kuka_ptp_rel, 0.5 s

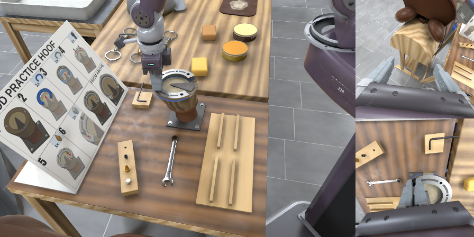R joints 47 42 31 83 1 25 166, 340 -490 151, 0 1 -100, -56 -83 -1, 8. L joints 28 -9 55 131 128 46 4, 358 202 297, 69 -28 -67, -37 -93 0, 94. Torso joints 868. Base. Camera 590 100 699, -31 -60 -74, -86 51 -5

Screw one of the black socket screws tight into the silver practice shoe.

R: PTP_REL {A1 -0.19, A2 -0.06, A3 0.15, A4 -0.26, A5 -0.49, A6 0.34, A7 -41.97}
R: GRIP(23.5)
L: PTP_REL {A1 0.09, A2 0.01, A3 -0.01, A4 0.01, A5 -0.08, A6 0.02, A7 0.00}
